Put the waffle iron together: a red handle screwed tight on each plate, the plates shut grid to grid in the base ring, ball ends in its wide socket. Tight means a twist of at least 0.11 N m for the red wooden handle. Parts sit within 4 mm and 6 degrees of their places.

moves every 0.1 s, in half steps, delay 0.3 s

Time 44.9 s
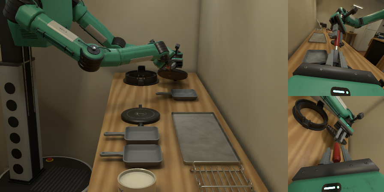C518 R535618742522553582562428530036e444586646 L541622755474504404404501526016e462605817

R497496497494488479500
R497496497499498496500
R496496499
hold
R496498499500500500464
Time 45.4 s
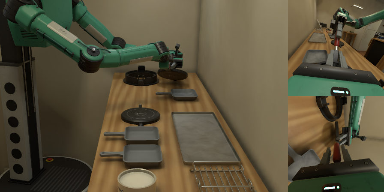C518 R536618742522553582502416554036e443588647 L541622755474504404404501526016e462605817

hold
hold
hold
R496498499502504507500
R496498499509524537500
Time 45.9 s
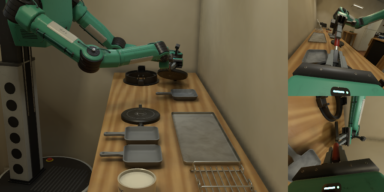C518 R536617742522553582501416554020e444588647 L541622755474504404404501526016e462606817

R496498499517544569500
R496498499523554585500
R495500496524556588500
R495500496524556588500
R494498498524556588500
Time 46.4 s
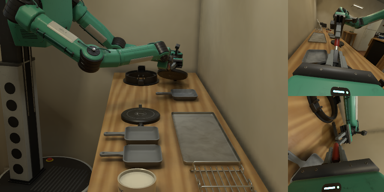C518 R536617742522553582530416546020e444587647 L541622755474504404404501526016e462605817

R494498498521556589500
R494498498523556590500
R494498498523558590500
R494498498523556590500
R494498498523556590500
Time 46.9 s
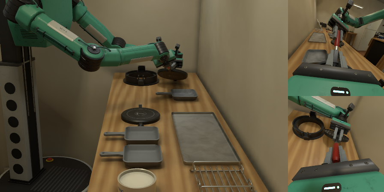C518 R535617742522552582593464497020e444585646 L541622755474504404404501526016e462606817

R494498498523556590500
R494498498523554590500
R494498498523556590500
R494498498523554590500
R494498498523554590500
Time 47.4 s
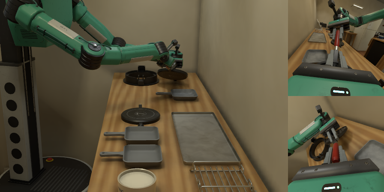C518 R535617742523552582575544451020e445583644 L541622755474504404404501526016e462606817

R494498498523554590500
R494498498525556592500
R494498498523554590500
R496496499523554590500
R496498499525554590500
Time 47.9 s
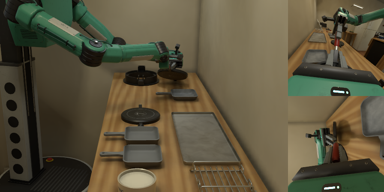C518 R536617742523552582491585449020e446579643 L541622755474504404404501526016e462606817

R496498499525556590500
R494498498525556590500
R494498498523554590500
R496498499525554590500
R496498499524556588500
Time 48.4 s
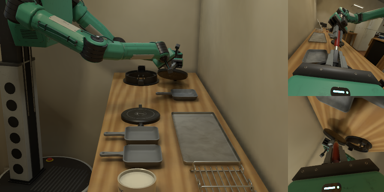C518 R536618742523552582414551491020e448575642 L541622755474504404403501526016e462606817

R494498498523556590500
R497498497523552583516
R497498497514534553500
R497498497506512521500
hold
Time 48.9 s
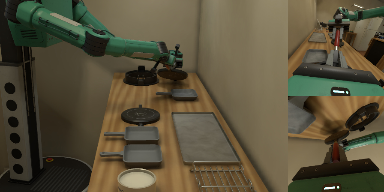C518 R536618742522552582413472542020e450568641 L541622755474504404404501526016e462606817

R496496501498496493500
R496496501489478463500
R496496499481456431500
R494496498477446415500
R496496499476444412500
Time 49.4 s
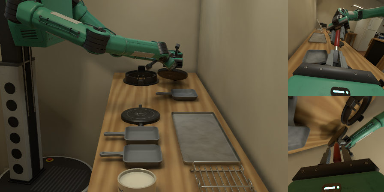C518 R536618742522552582429451550036e451567641 L541622755474504404403501526016e462606817

R496496499476444412500
R496496501477444410500
R496496499477444410500
R496496499476444412500
R496496499476444412500
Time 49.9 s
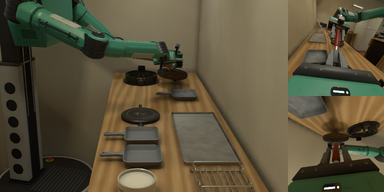C518 R536618742522553582403521512036e449572641 L541622755474504404404501526016e462606817

R496498501477444410500
R496498499477444410500
R494498498477444410500
R494498498476446412500
R496496499475444410500
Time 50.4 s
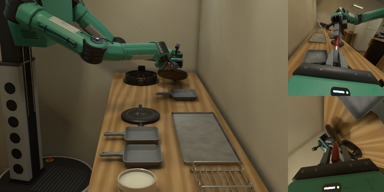C518 R535618742521553582455580461036e447578643 L541622755474504404404501526016e462606817

R496496499475444410500
R496498499476444412500
R497498497476444412500
R497498497477444410500
R496498499477442410500
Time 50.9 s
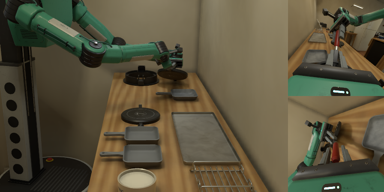C518 R535618742522553582547568443036e446581644 L541622755474504404404501526016e462605817

R496496499476444412500
R498496499475444410500
R498496499475442410500
R496498499475442410500
R496496499476444412500
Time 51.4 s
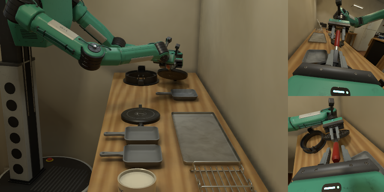C518 R535618742522553582597497476036e445585645 L541622755474504404404501526016e462605817

R496498499476444412500
R498496499476444412500
R498496499477442410500
R499496497477446415500
R496498499486466447500
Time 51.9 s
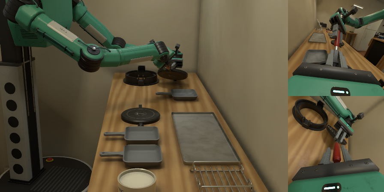C518 R535618742522553582563428530036e444587647 L541622755474504404404501526016e462606817

hold
R496496499499498497500
hold
R497496497500500500464
hold
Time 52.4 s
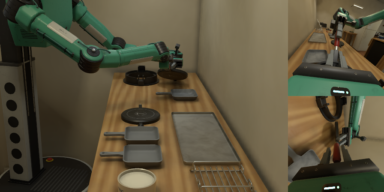C518 R536618742522553582501416554036e443588648 L541622755474504404404501526016e462606817

hold
hold
R497498497503504505500
R497498497509524537500
R497498497519546569500
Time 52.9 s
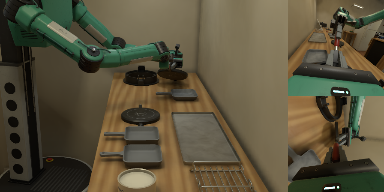C518 R536618742522553582501416554020e444588648 L541622755474504404403501526016e462606817

R497498497524558588500
R497498497523560592500
R497498497523558592500
R495500496525560592500
R495500496523560592500
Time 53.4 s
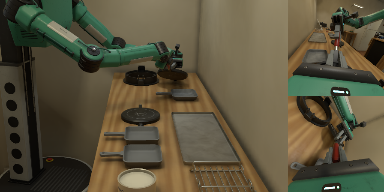C518 R536617742522552582557425533020e444587647 L541622755474504404404501526016e462606817

R495500496523558592500
R495498496522558593500
R495500496522558593500
R494498498522558593500
R494498498522558593500
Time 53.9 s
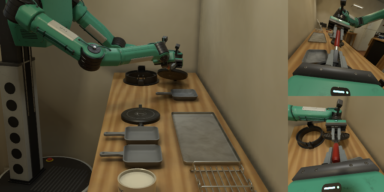C518 R536617742522552582597493478020e444585646 L541622755474504404404501526016e462606817

R494498498524556594500
R494500498525556592500
R494498498525556592500
R494498498524556594500
R494496498525556592500
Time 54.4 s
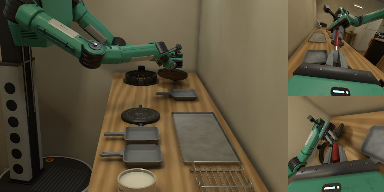C518 R536617742523552582546568444020e446582644 L541622755474504404404501526016e462606817

R494498498526556595500
R494496498526556595500
R496496499525558592500
R497498497524560594500
R496498499524558594500
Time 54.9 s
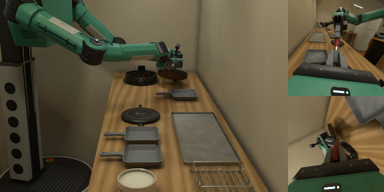C518 R536618742522552582453580462021e447578643 L541622755473504404404500527016e462605816

R496498499526558595500
R496498499524556588500 L496496499498500499500
R496496499513534557500
R496496499505514525500
R496496499 L496496499497500497500
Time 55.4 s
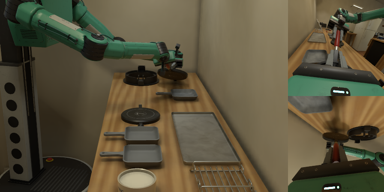C518 R536618742522552583403517516021e449574642 L541622755473504404404500527016e462605816

hold
hold
L496496499499500497540
hold
hold
R496494499500500500500 L494498500500500500500
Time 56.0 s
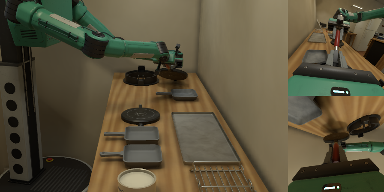C518 R536618742522553582404500526020e450571641 L541622755473503404404500527016e463605816

L496496501500498500500
L499486504499492496500
R498494499 L501476509499484489500
R495490503499500502500 L496472518497476484500e455536523
R494486504497502501500 L493472523495470482500
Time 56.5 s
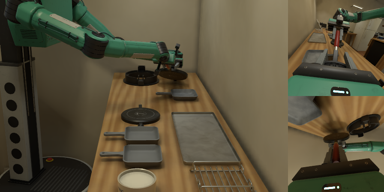C518 R536618742522552582404499527020e450571641 L541622755474503404404501526056e462605817

R494484506497502503500 L486482523495468482500
R496486505497502503500 L484490522495468482500
R494486504497502503500 L481502521497468482500
R494486504497502503500 L477508520500466481500
R494482504497502503500 L472512520502466482500
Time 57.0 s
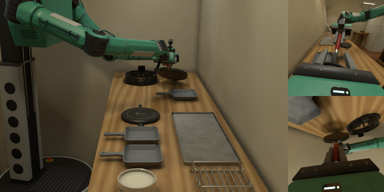C518 R535616743522554581404498528020e451569641 L540616760496503400401514505056e449615824

R494482504497502503500 L472514520502468482500
R494482504497502503500 L472518520504468482500
R494484504497502503500 L470518520506466483500
R496484505497502503500 L469516524508466484500
R494484504497502503500 L470512526509468486500
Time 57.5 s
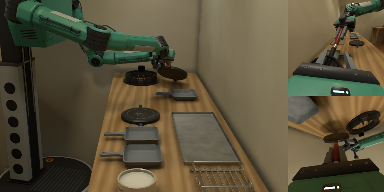C518 R535614745523558578405496530020e452564642 L535619766526501403408530476056e427625829

R494482506497502503500 L472512529511468487500
R496482507496502505500 L471512531511466487500
R496482507496502505500 L472510533513466487500e427512480
R496482507497504503500 L472506535514468488500e430508481
R494482506497504503500 L473504537516468490500e435504485
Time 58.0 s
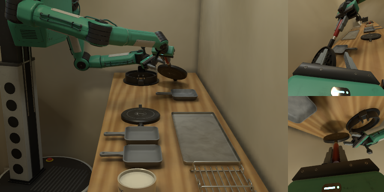C518 R535611747523561575406495533020e454558643 L528623773553503416424545453056e405631828

R496482507496504505500 L474504540517468493500
R495482509496502505500 L476502541517468493500
R494482511496504505500 L479502544519468494500
R495478515494506504500 L489504545520468496500
R496474518492506506500 L505504542519470500500
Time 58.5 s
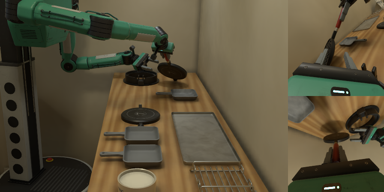C518 R535608749523566572407492537020e456552646 L521626783576506436445558440056e386633825

R496474518494506506500 L544510521511482504500
R498478514496506507500 L580512495
L590514475499498502500
L578512469e581510464
R494494498 L556508470
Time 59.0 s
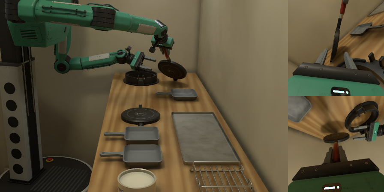C518 R534603753524571566410490542020e459543651 L522628793590513458461568438056e380634819

L539504477
L519502487
hold
hold
hold
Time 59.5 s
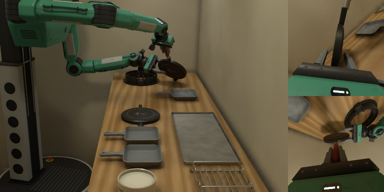C518 R535602754523573565411489544020e459541652 L541631787590514459461568438056e398636812

L503498497501502503500
L510498495501502504460
L508496496501500503460
L501496496500500500460
L496496499500500500469
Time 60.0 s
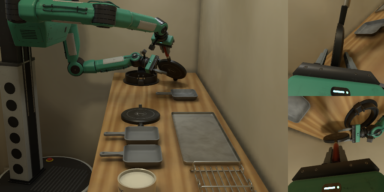C518 R535602754523573565411489544020e459541652 L543631786590515458460568438056e400636812

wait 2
R496492499 L496494499
R496478499503498499500 L496482499
R494462498503496499500 L494462500503498499500
R489442496503492499500 L488438504506494496500
R478434497498490499500 L476426509508492494500
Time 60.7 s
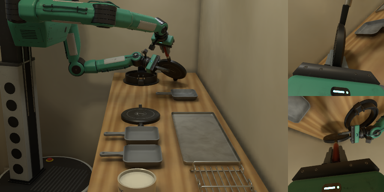C518 R535602754523573565411489544020e459541652 L544631786590516459460567438018e401636811

R460448501488484504500 L456432519511486493500e471506459
R443472507476478509500 L434448533516482490500e445506457
R429494512467476510500 L419464543516480489500e422502462
R422502519466476508500 L412474545516480489500
R422504521468476506500 L408476543516482490500
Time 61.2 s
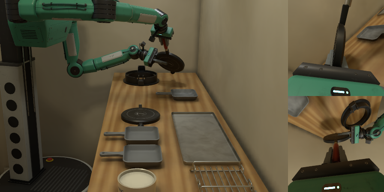C518 R532591755518574565408489538021e459535651 L539619787592517464462568437018e398637804

R422500519468478506500 L407472541516482490500
R420496518469478505500 L407468541516482490500
R422496521470480503500 L409468540516484490500
R433504518472482501500 L421478535516486490500
R449514513474484502500 L439490526513488492500
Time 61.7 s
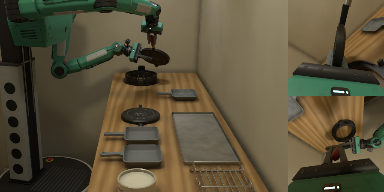C518 R513591760501589546403490521021e460524659 L516615798597516481476576439018e374635795

R470522507481490500500 L461504515511490493500
R485524501489494501500 L479508506
R492516498496496501500 L492504499508498494500
hold
hold
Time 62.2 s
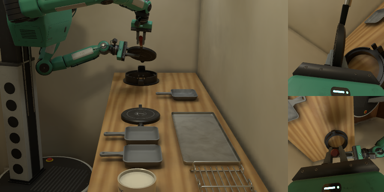C518 R499593765495596526401493508020e460517670 L498614807599513494486581443018e355630792

R494496500 L496488499504500495500
R496500501 L496492499
R495512503498500499500 L498506499
R497528503 L500520500
R495536503 L498528499
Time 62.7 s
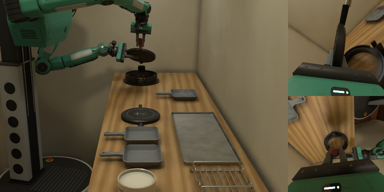C518 R499596765495597525401493507020e460518671 L497616807599513496487582444018e353629792

R496536501 L499528497
R496534499 L497526495
R496528499 L497520495
R496522501 L497512497
R496514501 L499508497506500496526
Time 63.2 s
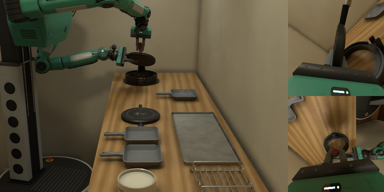C518 R499603765495597524401493507020e461522672 L498623808599513496487582444018e351628796

R496506499
L499496496
hold
R498496499 L494500500
L468496500
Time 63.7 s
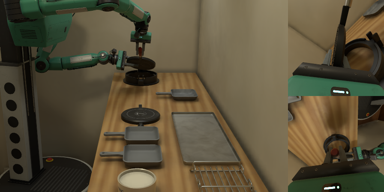C518 R498608765495597524400493507020e461525673 L498627807599512496488582444039e350628799

L441492502
L417488502
R496498499 L404486504
R497508495503498499500 L398486502
R498522487509498497500 L405486502
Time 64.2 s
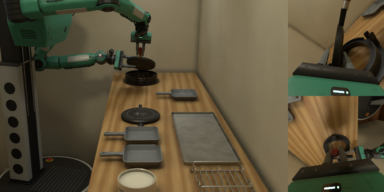C518 R499608765495597525401493507020e461525673 L492627807599511496488583445044e344624801

R499544477519496494500 L437490500
R502562469527494490500 L471494499
R502574469530494487500 L492496499
R500574473530494487500
R498568480527496490500
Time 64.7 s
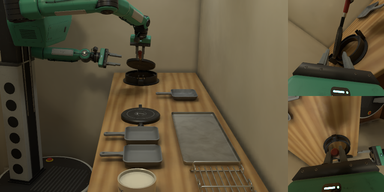C518 R498614763497595531400495505020e461529667 L469624809599511496488583445044e322607810

R498558487523498493500
R496544492518500495500
R497532495513500498500
R499514497
R498502499
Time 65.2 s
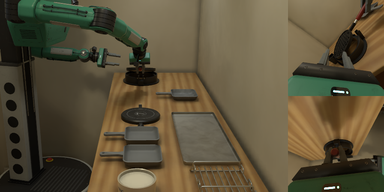C518 R499633757504584555400504501020e458549651 L468624809599511496488583445044e321605811

hold
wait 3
L498500499
hold
hold
L497498501
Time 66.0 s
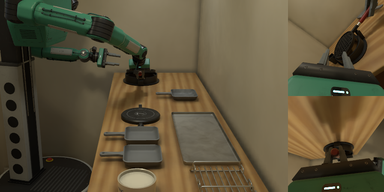C518 R499638756504580560400505501020e456556648 L468624809599511496488583445044e321605811

hold
R498498499500500500500
R500504500502500501500
R501514498506500500500
R501530498513500500500
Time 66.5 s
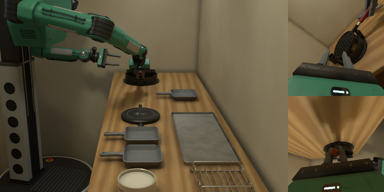C518 R499638756504580560400505501020e456556648 L469624809599511496488583445044e321605812

R498542499517500499500
R498546499519500500500
R497540501517500499500
R497532501513500498500
R497522503507502498522
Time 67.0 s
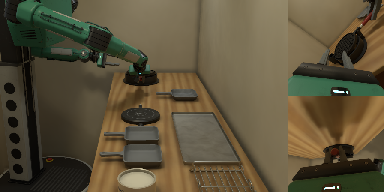C518 R499645756504574568400504501020e453566646 L469624809599511496488583445044e321605812

R497510503502502501500
R499502502500500500500
hold
hold
hold
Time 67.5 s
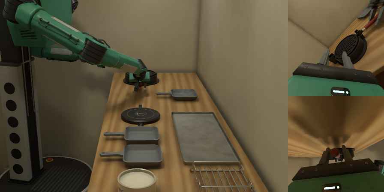C518 R499652757504567574400504502042e448579645 L468624809599511496488583445044e321605812

hold
hold
R496478492 L498498499500500500503
R494458485
R491438482
R487430489
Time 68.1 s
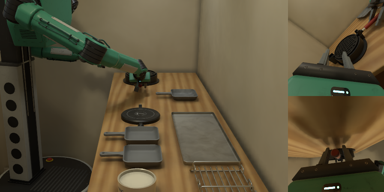C518 R499652757504568574400504502042e448579646 L469624809599511496488583445044e321605812

R482438509
R478462522
R483484520
hold
hold
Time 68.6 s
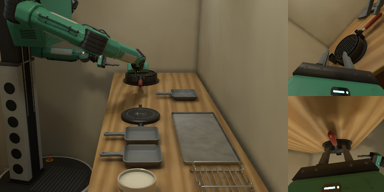C518 R496638755504568574400505502042e450568639 L468624809599511496488583445047e321606812

hold
hold
hold
R499498502
hold
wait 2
